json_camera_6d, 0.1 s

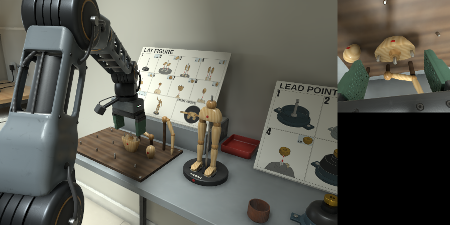R -131 51 804, 2 93 38, -82 -20 53, 86. Base. Camera 387, 3 -95 -31
{"arm": {"position": [-0.131, 0.051, 0.804], "rotation": [-0.567, 0.319, -0.759, -0.823, -0.198, 0.532], "gripper": 0.086}, "base": [0.000, 0.000, 0.000]}

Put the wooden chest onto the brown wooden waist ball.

{"arm": {"position": [-0.132, 0.051, 0.806], "rotation": [-0.565, 0.313, -0.764, -0.825, -0.199, 0.529], "gripper": 0.086}, "base": [0.000, 0.000, 0.000]}
